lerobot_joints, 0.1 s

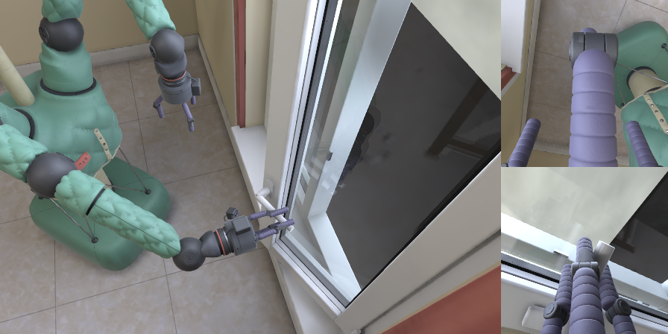R joints 4 66 31 20 93 49 -96, 868 0 823, 64 77 0, 67 -56 -49, 26. L joints -11 15 12 106 -25 54 27, 473 142 835, 0 0 -100, 0 -100 0, 102. Torso joints 25. Camera 968 -392 1644, -25 49 -83, 88 47 1
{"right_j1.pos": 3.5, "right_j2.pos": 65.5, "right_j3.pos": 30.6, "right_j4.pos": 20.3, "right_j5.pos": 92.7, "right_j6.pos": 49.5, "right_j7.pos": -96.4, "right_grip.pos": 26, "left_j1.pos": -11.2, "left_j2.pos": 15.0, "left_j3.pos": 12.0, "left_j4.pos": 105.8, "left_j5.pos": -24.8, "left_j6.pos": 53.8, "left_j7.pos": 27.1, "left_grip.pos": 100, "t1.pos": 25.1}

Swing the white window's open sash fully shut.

{"right_j1.pos": -3.2, "right_j2.pos": 65.4, "right_j3.pos": 37.5, "right_j4.pos": 15.1, "right_j5.pos": 108.4, "right_j6.pos": 36.4, "right_j7.pos": -106.9, "right_grip.pos": 0, "left_j1.pos": -11.0, "left_j2.pos": 15.3, "left_j3.pos": 12.0, "left_j4.pos": 105.5, "left_j5.pos": -24.7, "left_j6.pos": 53.7, "left_j7.pos": 27.0, "left_grip.pos": 100, "t1.pos": 25.1}
